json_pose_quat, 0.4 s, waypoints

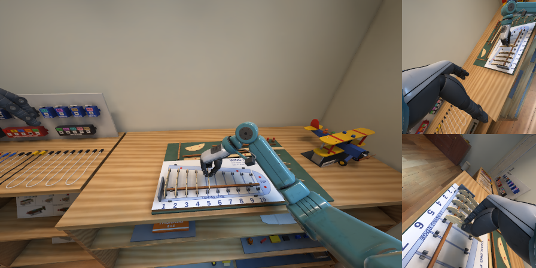R 512 -174 80, 4 8 -100, 35 93 9, 0, tips 15 40 124, 16 53 126, 6 45 62. L 478 257 368, 0 0 -100, -76 65 0, 96, tips 15 12 123, 21 -106 124, 4 -106 125. Base. Head -19 32. Camera 176 -29 488, 81 -27 -52, -32 -95 0
{"right": {"position": [0.512, -0.174, 0.080], "rotation": [0.012, 0.179, 0.983, 0.041], "gripper": 0.000, "thumb": [0.015, 0.040, 0.124], "index": [0.016, 0.053, 0.126], "middle": [0.006, 0.045, 0.062]}, "left": {"position": [0.478, 0.257, 0.368], "rotation": [0.000, -0.420, 0.907, 0.001], "gripper": 0.096, "thumb": [0.015, 0.012, 0.123], "index": [0.021, -0.106, 0.124], "middle": [0.004, -0.106, 0.125]}, "base": [0.000, 0.000, 0.000], "head": [-0.328, 0.551]}

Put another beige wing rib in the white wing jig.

{"right": {"position": [0.510, -0.168, 0.067], "rotation": [0.010, 0.166, 0.985, 0.045], "thumb": [0.016, 0.047, 0.121], "index": [0.018, 0.045, 0.123]}, "head": [-0.326, 0.551]}
